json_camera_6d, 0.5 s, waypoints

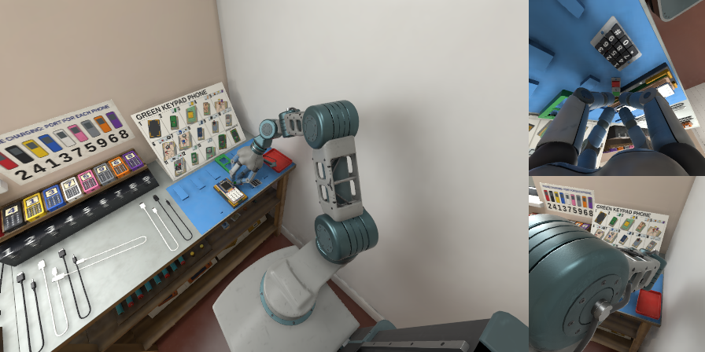R -117 4 818, -55 64 53, -56 19 -81, 18, tips 0 -18 158, 18 0 158, 0 18 158, -18 0 158. Base. Camera 667, 0 -65 -76
{"arm": {"position": [-0.117, 0.004, 0.818], "rotation": [0.621, 0.741, -0.256, -0.558, 0.189, -0.808], "gripper": 0.018, "thumb": [0.000, -0.018, 0.158], "index": [0.018, 0.000, 0.158], "middle": [0.000, 0.018, 0.158], "ring": [-0.018, 0.000, 0.158]}, "base": [0.000, 0.000, 0.000]}

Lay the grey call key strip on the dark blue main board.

{"arm": {"position": [-0.116, 0.013, 0.830], "rotation": [0.630, 0.724, -0.280, -0.551, 0.161, -0.819], "gripper": 0.017, "thumb": [0.000, -0.017, 0.158], "index": [0.018, 0.000, 0.158], "middle": [0.000, 0.018, 0.158], "ring": [-0.018, 0.000, 0.158]}, "base": [0.000, 0.000, 0.000]}
